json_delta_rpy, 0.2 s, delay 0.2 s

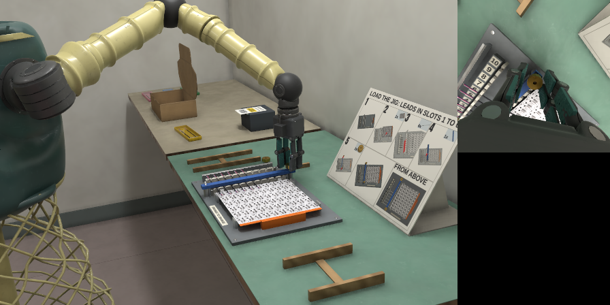R 613 -607 68, 0 0 -100, -7 -100 0, 34. Base. Camera -598 -1501 642, 68 65 -33, 67 -74 -7

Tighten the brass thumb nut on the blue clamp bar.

{"arm": {"position": {"x": -0.4, "y": -0.4, "z": 0.1}, "rotation": {"roll": 0.1, "pitch": -0.1, "yaw": 22.8}}}
